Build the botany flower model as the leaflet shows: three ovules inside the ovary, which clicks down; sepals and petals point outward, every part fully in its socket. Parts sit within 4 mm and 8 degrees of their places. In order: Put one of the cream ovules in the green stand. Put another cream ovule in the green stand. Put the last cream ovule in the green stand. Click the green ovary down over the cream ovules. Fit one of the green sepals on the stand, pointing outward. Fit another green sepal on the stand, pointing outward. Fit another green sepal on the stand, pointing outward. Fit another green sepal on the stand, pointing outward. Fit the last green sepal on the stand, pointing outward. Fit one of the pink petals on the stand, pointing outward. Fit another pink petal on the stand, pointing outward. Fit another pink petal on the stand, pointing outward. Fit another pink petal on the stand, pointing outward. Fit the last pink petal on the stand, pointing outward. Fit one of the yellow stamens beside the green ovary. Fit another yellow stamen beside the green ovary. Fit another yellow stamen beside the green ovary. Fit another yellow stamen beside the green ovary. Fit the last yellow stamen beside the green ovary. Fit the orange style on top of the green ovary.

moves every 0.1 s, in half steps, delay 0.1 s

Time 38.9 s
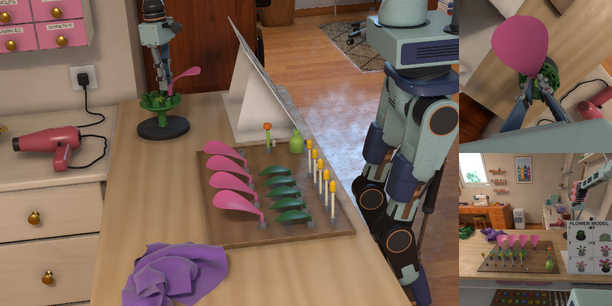C525 R446647693506600498457500410012e527557703

R500508500
R500506500
R500504500
R500502500
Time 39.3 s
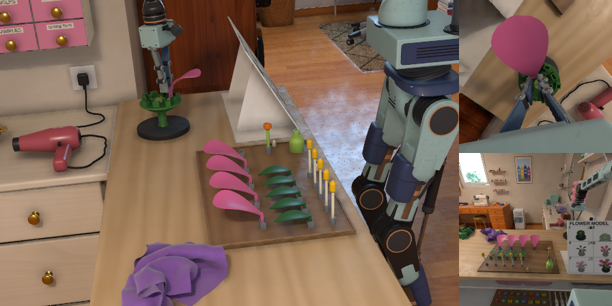C525 R446649693505600498457500410012e527557703

R499502502
R497502501
R496502500
R494502499
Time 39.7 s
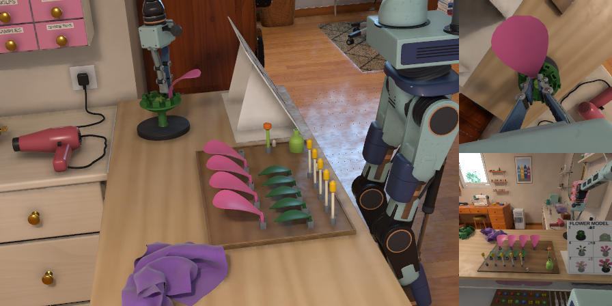C525 R446649694505600497457500410012e527558703

R494502499
R496502498
R495502498
R494502499
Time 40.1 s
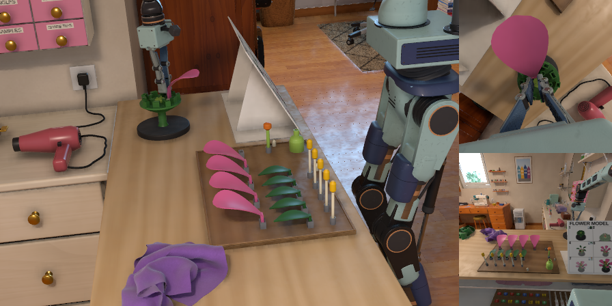C525 R445649694506600498457500410012e526560702

R494502499
R496502500
R496502500
hold
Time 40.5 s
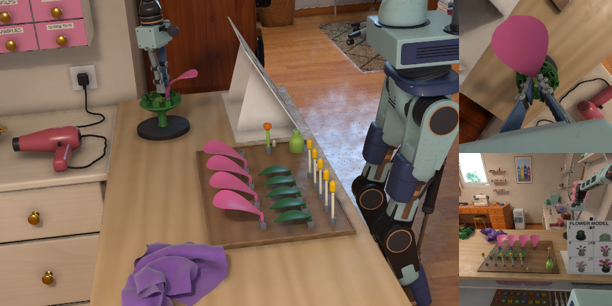C525 R444649693506600498457500410012e526562700

R498502499
hold
hold
R498498499
R500494500
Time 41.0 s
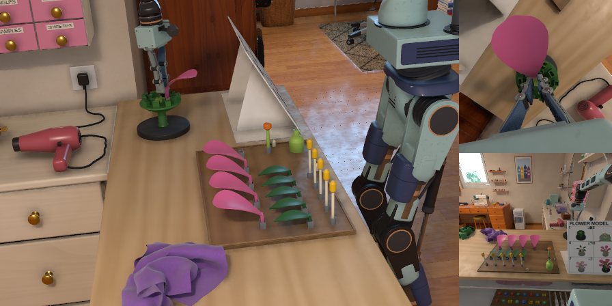C525 R443649694506600498457500410012e526563700

R504492500
R509492500
R512494499
R512496499
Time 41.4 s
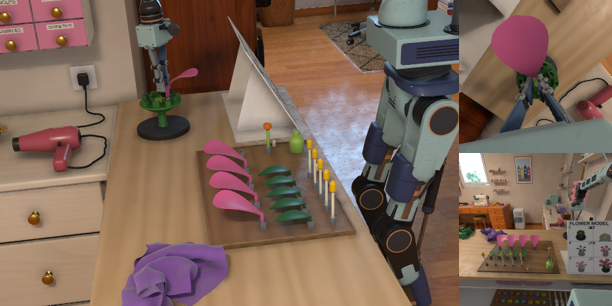C525 R444648693505600498457500410012e526560701

R507500499
hold
hold
hold
